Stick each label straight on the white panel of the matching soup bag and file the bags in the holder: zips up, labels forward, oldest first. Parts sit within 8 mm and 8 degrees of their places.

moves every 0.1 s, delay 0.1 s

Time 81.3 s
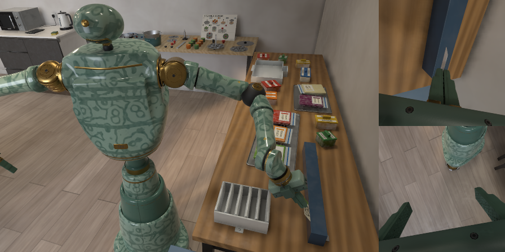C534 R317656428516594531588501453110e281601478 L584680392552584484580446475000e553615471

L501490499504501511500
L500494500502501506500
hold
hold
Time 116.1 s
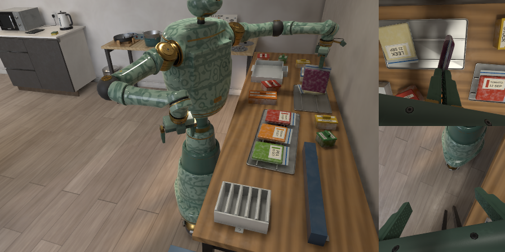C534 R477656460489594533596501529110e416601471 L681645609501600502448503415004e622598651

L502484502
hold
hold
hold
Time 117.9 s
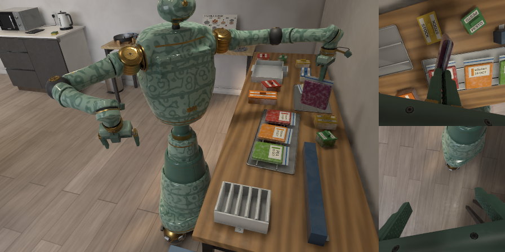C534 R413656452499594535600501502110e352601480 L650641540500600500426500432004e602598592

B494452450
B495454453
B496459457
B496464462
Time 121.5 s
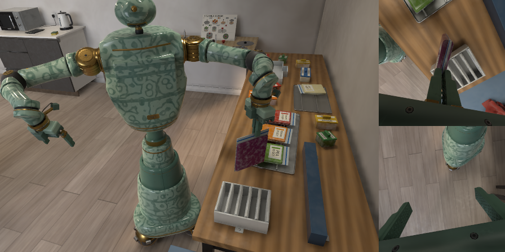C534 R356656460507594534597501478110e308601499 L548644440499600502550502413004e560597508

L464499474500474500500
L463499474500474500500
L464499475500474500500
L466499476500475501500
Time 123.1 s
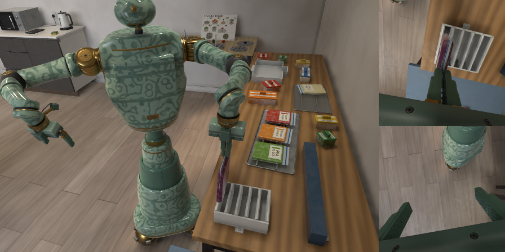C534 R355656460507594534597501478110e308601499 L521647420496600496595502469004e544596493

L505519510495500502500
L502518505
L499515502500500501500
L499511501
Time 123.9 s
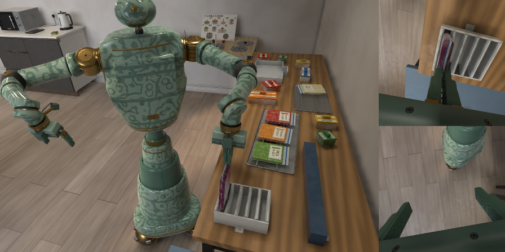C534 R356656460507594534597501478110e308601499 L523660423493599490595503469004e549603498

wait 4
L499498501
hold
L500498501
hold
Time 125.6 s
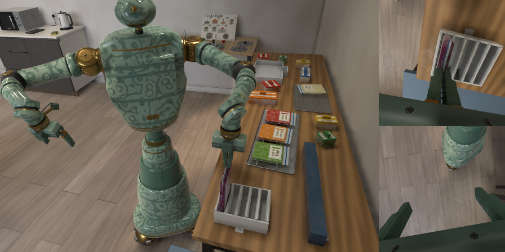C534 R355656460507594534597501478110e308601499 L523665423496600497595503469004e545604495

L498517495503500499500
L498514497
L499509498500500500500
L499505500
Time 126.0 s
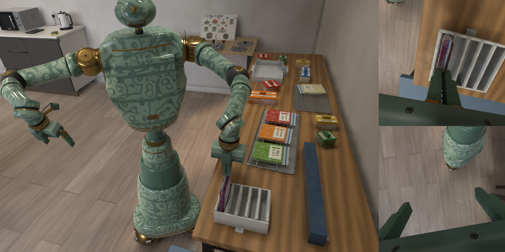C534 R356656460507594534597501478110e308601499 L522672421497600500595503470004e540607492

hold
L500500501
hold
hold
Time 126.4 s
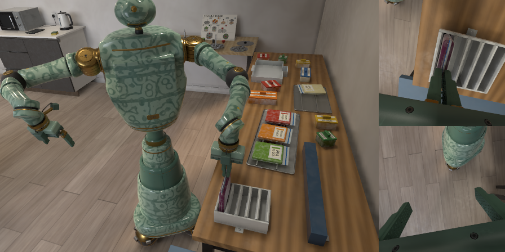C534 R355656460507594534597501478110e308601499 L522672421497600500595503469004e540607491

L500498501
hold
L500498500
hold
hold
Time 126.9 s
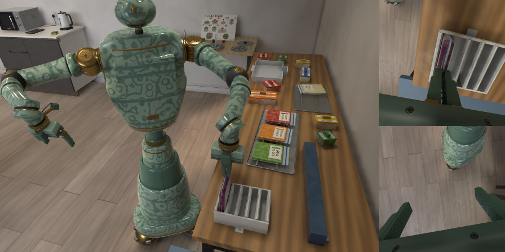C534 R356656460507594534597501478110e308601499 L522672421497600500595503470004e540607491

L500498500500500500516
L500499500
hold
hold
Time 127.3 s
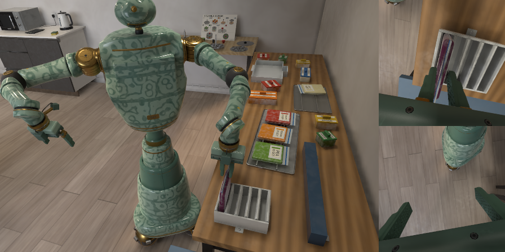C534 R355656460507594534597501478110e308601499 L522672421497600500595503470020e540607491

hold
L500497501
L500491501
L500482501
L500473501
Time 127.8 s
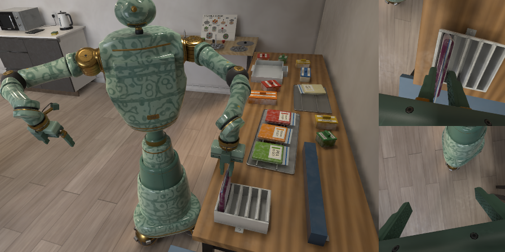C534 R355656460507594534597501478110e308601499 L522667421497600500595503470020e541605492

L500473501
L500479501
L500488500
hold
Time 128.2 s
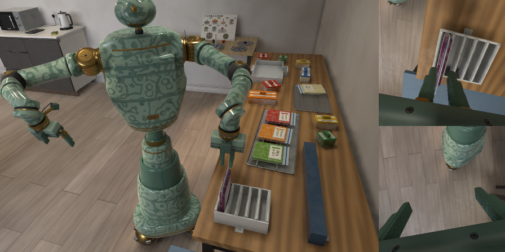C534 R355656460507594534597501478110e308601499 L522659422497600500595503470020e542601492

L500499500
hold
hold
B499502502
B495505507
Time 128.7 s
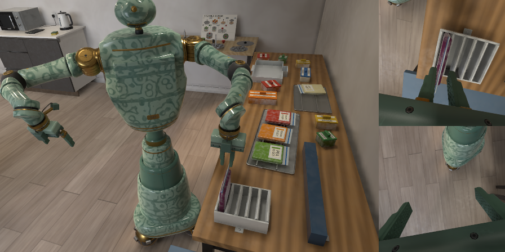C534 R356656460507594534598501478110e308601499 L523659422497600500595503470020e542601492

B489510515
B483516523
B479521529
B475525534
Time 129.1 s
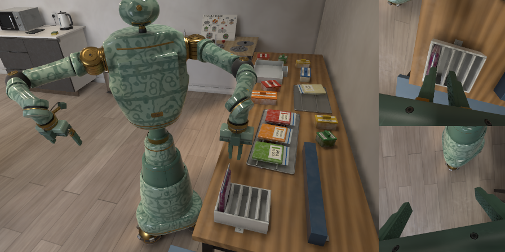C534 R367656463505594534599501484110e317601499 L535659436497600500597503476020e550601507

B471529540
B467532545
B465533547
B463535549
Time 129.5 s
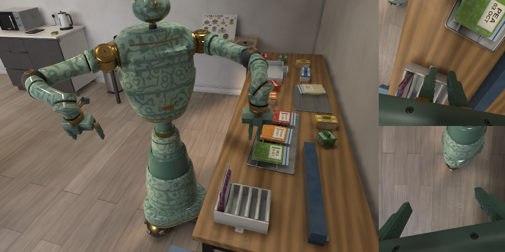C534 R389656472500594535600501497110e335601501 L560659467497600500599503489020e565601539

B462536551
B463535550
B464534549
B466533547
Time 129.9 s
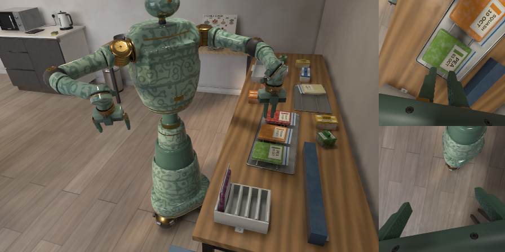C534 R413656485495594534599501513110e355601505 L583659506497600499600503504020e577601579

B467531544
B471528539
L499499500500500499500 B475524534
B480520527
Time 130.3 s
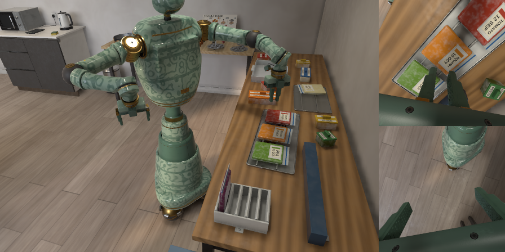C534 R431656499491594533597501525110e370601511 L596659541498600498599503517020e581601611

B485515521
B491509513
B496504506
hold
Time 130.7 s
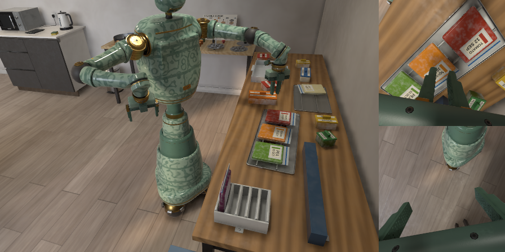C534 R436656504489594533596501529110e375601514 L600659553498600498598502521020e582601623

hold
hold
hold
L502504505500497500540
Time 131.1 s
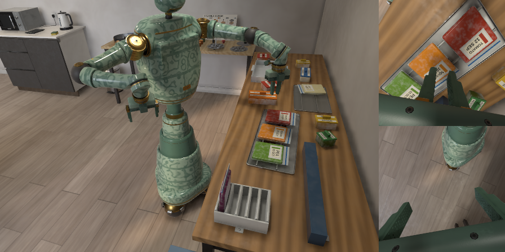C534 R436656503489594533596501529110e375601514 L600659553498600499598502521020e582601623

L505510508501492499540
L510519515501487498540
L513525521501482497540
L515530525502478497536
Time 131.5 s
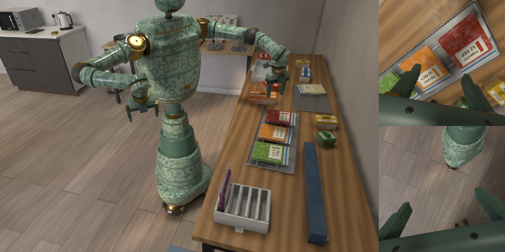C534 R436656503489594533596501529110e375601514 L603667559501600500592499539099e584604628

L517532526502477497500
L515533524501478497500
L511533522501481498500
L507531517501487498500
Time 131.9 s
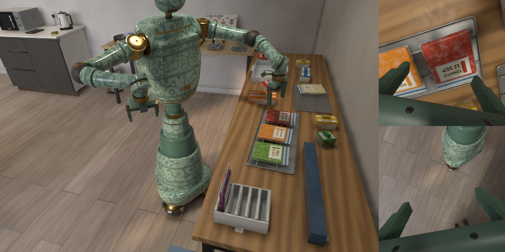C534 R436656503489594533596501529110e375601514 L609682570504600504574494567107e585610635

L502527511501492499500
L499519506
L498512502500499499500
hold
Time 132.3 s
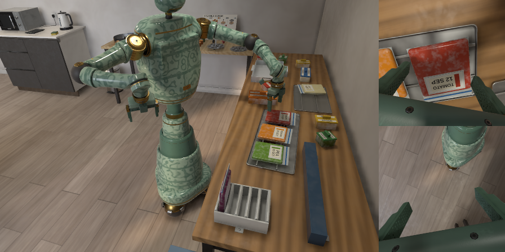C534 R436656503489594533596501529110e375601514 L609691573505600505569492572107e585614635

L499501500
hold
hold
L496506502
L492513504
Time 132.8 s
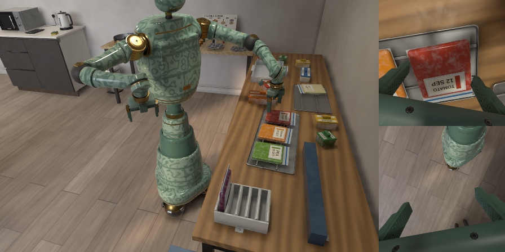C534 R436656503489594533596501529110e375601514 L608692573506600505569492572107e584615636

L488521506
L486525506500501501500
L489523505
L494517503
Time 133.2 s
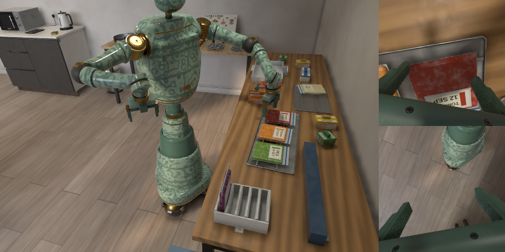C534 R436656503489594533596501529110e375601514 L603702575505600505570493571107e583620637

L497512501
L499507500
hold
hold
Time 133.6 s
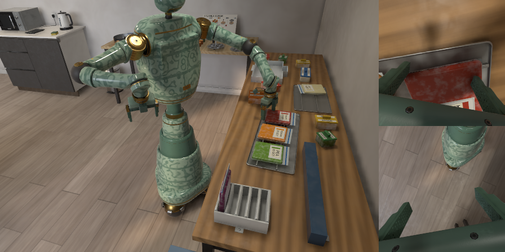C534 R436656503489594533596501529110e375601514 L603705575505600506570492571107e582621636

hold
L500504500499497501500
L501504499499492501500
L500504498499488501500
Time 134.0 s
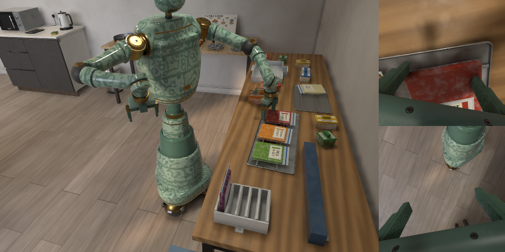C534 R436656503489594533596501529110e375601514 L603705575506600506566492575107e582621635

L500505496499485501500
L500505495499483501500
L499505493498482501500
L499505492498482502500
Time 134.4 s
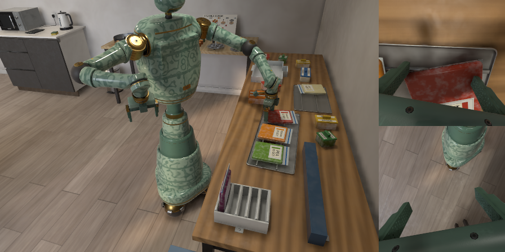C534 R436656503489594533596501529110e375601514 L603705573505600508546491588107e581622631

L499505492498482502500
L499505492498483501500
L499505492498485501500
L499505494497490501500
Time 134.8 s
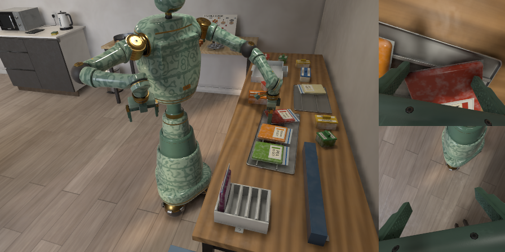C534 R436656503489594533596501529110e375601514 L604705569503599510522490597108e578622626

L499505497497495501500
hold
hold
L500500500500500500500
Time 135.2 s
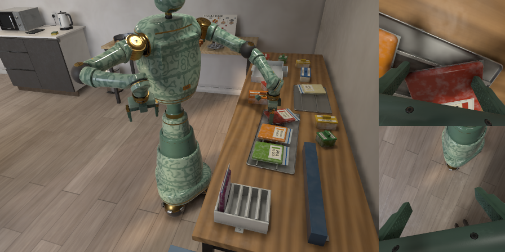C534 R436656504489594533596501529110e375601514 L604705569502600509520490597108e578622626

L500496499498499501500
L500491498496499502500
L504480499496499502500
L510471500497499501500
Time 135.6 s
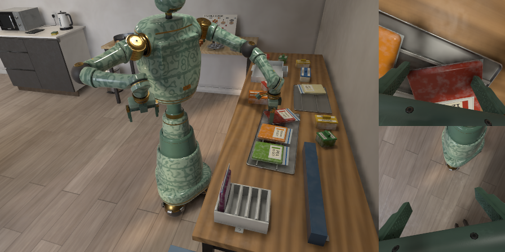C534 R436656503489594533596501529110e375601514 L605701568501600507520493598107e580620628

L516468502
L518471502
L516479502
L511486501
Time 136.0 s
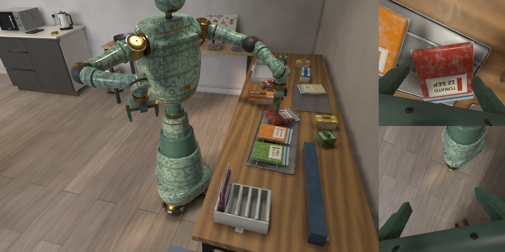C534 R436656503489594533596501529110e375601514 L612689570500600505519495598107e583614630

L505493501
hold
hold
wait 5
L500500500 B501503499
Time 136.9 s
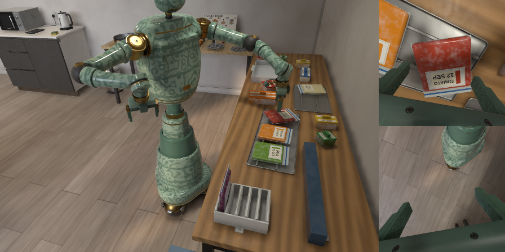C534 R436656503489594533596501529110e375601514 L613687570500600505519495598107e583614630

B503510495
B507520489
B510531484
B513541480
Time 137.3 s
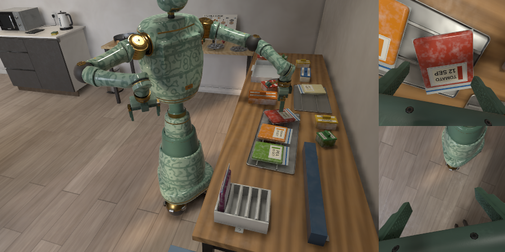C534 R440656507491594533597500526110e380601520 L619687568501600505522494597107e591614630

B516549475
B519554472
B521559470
B521561469
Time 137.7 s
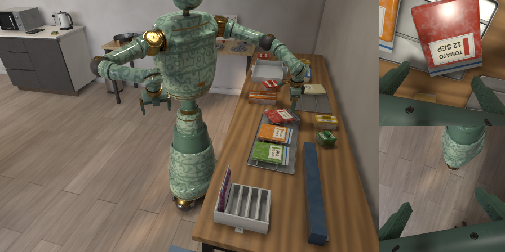C534 R454656519493594534598501518110e395601536 L637687565501600505530495595107e614614628

B521561469
B521560469
B519556471
B517550474
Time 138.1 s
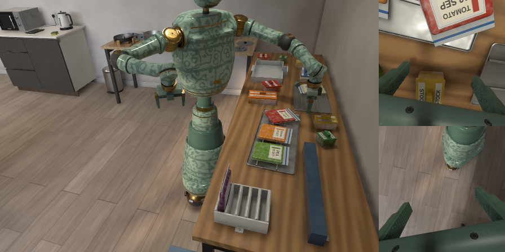C534 R470656531496594534600501509110e412601554 L657688560501600505539495592107e639614625

B515543478
B512534482
B508525487
B504515493
